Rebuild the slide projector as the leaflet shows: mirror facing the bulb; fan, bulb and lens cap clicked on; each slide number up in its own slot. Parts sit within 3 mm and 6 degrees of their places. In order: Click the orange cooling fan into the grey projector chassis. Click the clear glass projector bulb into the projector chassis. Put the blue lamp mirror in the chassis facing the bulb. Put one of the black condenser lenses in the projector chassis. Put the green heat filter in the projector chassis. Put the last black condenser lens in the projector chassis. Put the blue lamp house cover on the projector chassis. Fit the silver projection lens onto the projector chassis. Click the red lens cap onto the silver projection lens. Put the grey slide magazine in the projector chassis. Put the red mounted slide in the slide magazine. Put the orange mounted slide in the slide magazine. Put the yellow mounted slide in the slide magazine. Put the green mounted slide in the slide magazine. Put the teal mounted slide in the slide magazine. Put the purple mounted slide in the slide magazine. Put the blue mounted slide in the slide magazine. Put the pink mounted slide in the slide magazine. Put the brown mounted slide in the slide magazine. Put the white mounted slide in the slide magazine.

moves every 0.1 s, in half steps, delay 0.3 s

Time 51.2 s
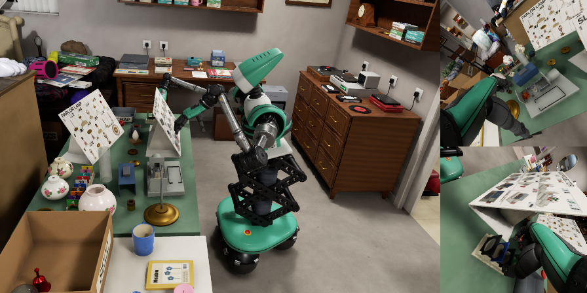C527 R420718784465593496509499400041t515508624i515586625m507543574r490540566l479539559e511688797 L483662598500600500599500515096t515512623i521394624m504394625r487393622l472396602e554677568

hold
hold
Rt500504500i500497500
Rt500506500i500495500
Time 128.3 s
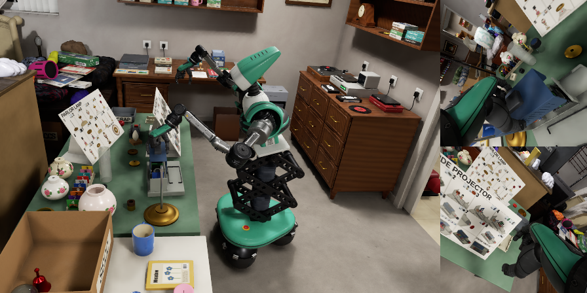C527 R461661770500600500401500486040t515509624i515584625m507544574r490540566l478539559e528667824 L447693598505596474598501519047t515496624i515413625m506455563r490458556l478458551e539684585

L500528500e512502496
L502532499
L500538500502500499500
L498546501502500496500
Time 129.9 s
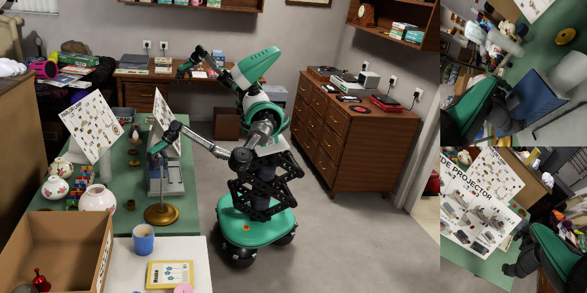C527 R461661770500600500401500486040t515509624i515584625m507544574r490540566l478539559e528667824 L446714598509596474598496519047t515496624i515414625m506455563r490458556l478458551e542689586

hold
hold
hold
Lt501483500i501516499
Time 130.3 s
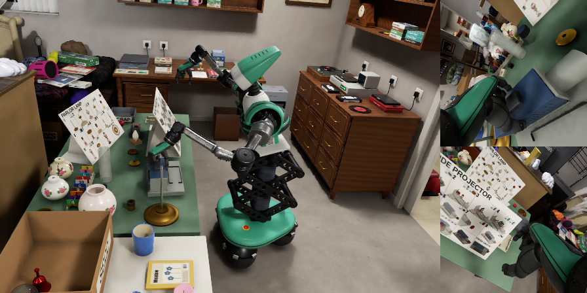C527 R461661770500600500401500486040t515509624i515584625m507544574r490540566l478539559e528667824 L447715598505596473598500519047t515496624i515414625m506455563r490458556l478458551e545689585

L503500500t500501500i500501500
Li500499500
L503500500t500501500i500499500
L503500500t500501500i500499500
L503496500t500502500i500498500
L502482499t500505500i500493500m500501504r500500503l501501503
L502462499t500503500i500492500m500502507r500501504l500501503
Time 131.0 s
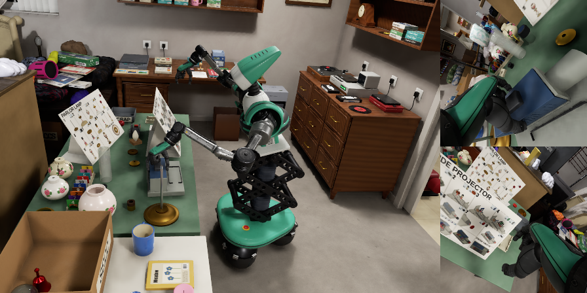C527 R461661770500600500401500486040t515509624i515584625m507544574r490540566l478539559e528667824 L447715598505596473598500519051t515499624i515411625m506455563r490458556l478458551e545689584

L501444502t500501500i500496500m500502507r501503504l501502506
L501438504m500500506r500501505l500501503
L498452517503500500500m500500505
L495474534508500501500t500497500i500503500r500500505l501501504
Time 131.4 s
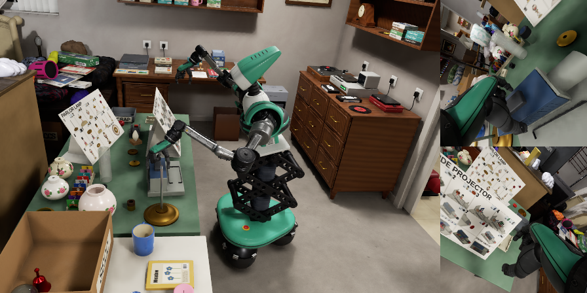C527 R461661770500600500401500486040t515509624i515584625m507544574r490540566l478539559e528667824 L447712598505596473598500519057t515503624i515405625m506456566r490458558l478459553e545688584

L490498557515502504500t500495500i500505500m500500502
L487512580521502504500t500499500i500501500e478512517
L484518592522500503500t500491501i500509501m500500499r500500499l500499500e471516522
L483516593521500504500t500498500i500502500m500499500r499500500l500499500
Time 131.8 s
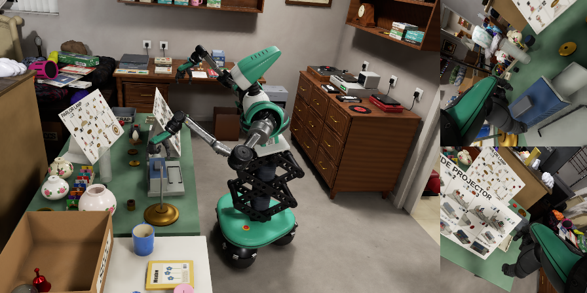C527 R461661770500600500401500486040t515509624i515584625m507544574r490540566l478539559e528667824 L447702602504597476598500519055t515501624i515405625m506457574r490460564l478460557e541687586

L484516585518500504500t500492500i500508500m500500499r500500499l500500499
L487514572515500504500t501486499i501514499m500500497r500500497l500500497
L492512553511500502500t500503500i500497500m500500501r500500501l500501500
L496510535508500501500
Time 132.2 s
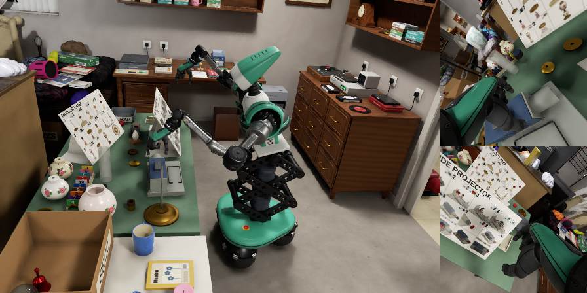C527 R461661770500600500401500486040t515509624i515584625m507544574r490540566l478539559e528667824 L443705621501600490598500518045t515494625i515412626m506457573r490460565l479460559e535690590

L498504517r500500502l500500502
hold
L500498500
Ll501500500
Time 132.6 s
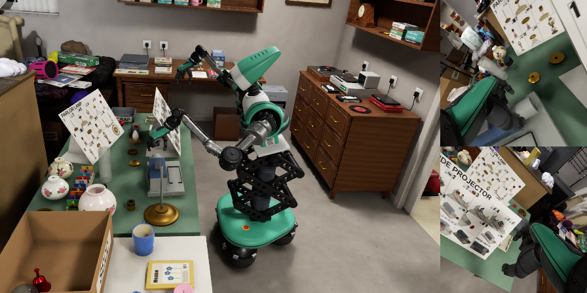C527 R461661770500600500401500486040t515509624i515584625m507544574r490540566l478539559e528667824 L441708633500600500598500519046t515495625i515411626m506456574r490460566l478461559e531694595

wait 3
L499518498500502500500
L499536498
L502548499
L502548499
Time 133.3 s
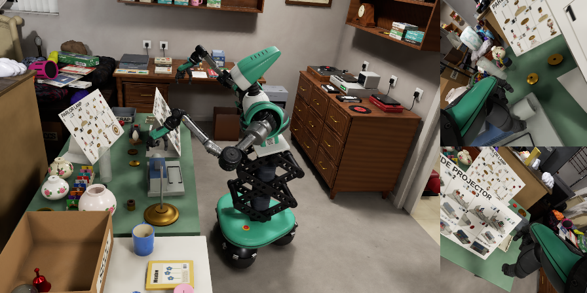C527 R461661770500600500401500486040t515509624i515584625m507544574r490540566l478539559e528667824 L441708634500600500598500519049t515497625i515410626m506456574r490460566l479461559e531694595

L502542499
L500534500
L500520500
hold
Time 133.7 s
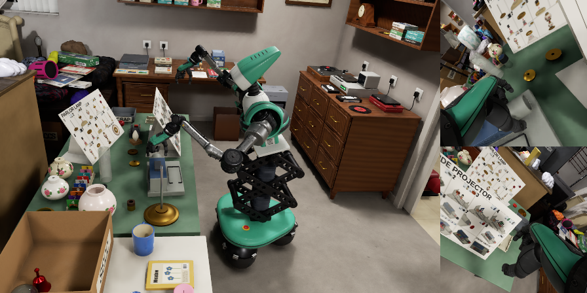C527 R461661770500600500401500486040t515509624i515584625m507544574r490540566l478539559e528667824 L441718633500600500598500518049t515497625i515410626m506456575r490460566l479461559e534698594

hold
Lt500499500i500501500
Lt500497500i500503500
hold
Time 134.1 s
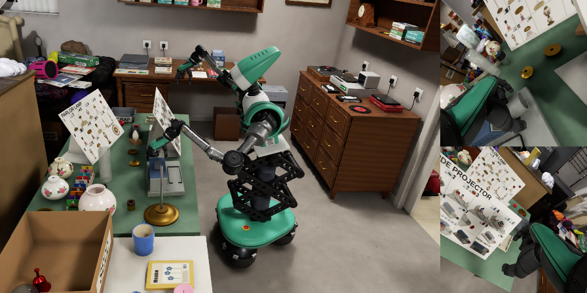C527 R461661770500600500401500486040t515509624i515584625m507544574r490540566l478539559e528667824 L441722633500600500598500518048t515496625i515411626m506456575r490460566l479461559e535699594

Lt500497500i500503500
Lt500497500i500504500
Lt500497500
Lt500497500i500504500
Lt500497500i500504500
Lt500497500i500504500
Lt500497500i500504500
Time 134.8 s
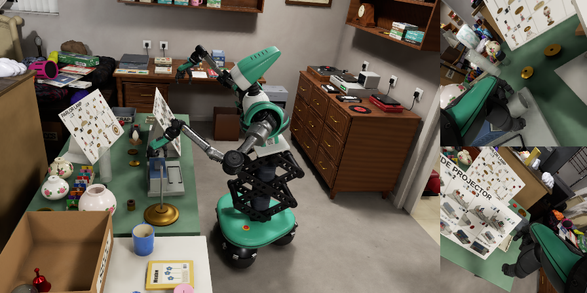C527 R461661770500600500401500486040t515509624i515584625m507544574r490540566l478539559e528667824 L441722633500600500598500518042t515492625i515415626m506456575r490460566l479461559e535699594

Lt500497500i500505500
Lt500497500i500505500
Lt500497500i500500499
Lt500496500i500499500
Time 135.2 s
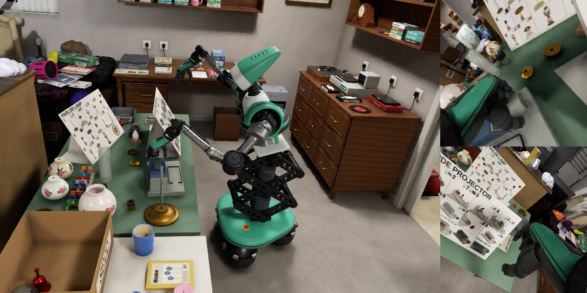C527 R461661770500600500401500486040t515509624i515584625m507544574r490540566l478539559e528667824 L441722633500600500598500518036t515489625i515420626m506456575r490460566l479461559e535699594

Lt500496500
Lt500496500
Lt500496499i500505499
Lt501485497i501517497m500500497r500499498l500500498
Lt502474494i503527494r500500497
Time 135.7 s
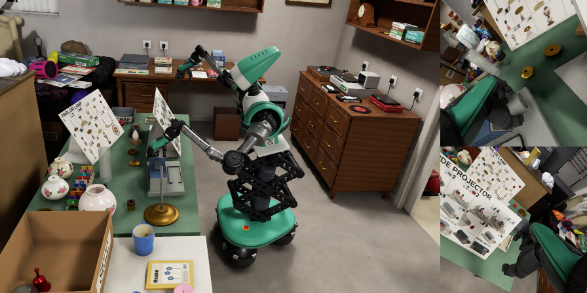C527 R461661770500600500401500486040t515509624i515584625m507544574r490540566l478539559e528667824 L441722633500600500598500518030t515483624i515421625m506456574r490460566l479461559e535699594

Lt503471492i504529493m500500497r500500497l501500497
Lt503469491i504530492m500500497r500500497
Lm500500497r500500497l501499497
Lt502470492m500500497r500500497
Lm500500497r500500497l500500498
Lm500500497r500499497l500500498
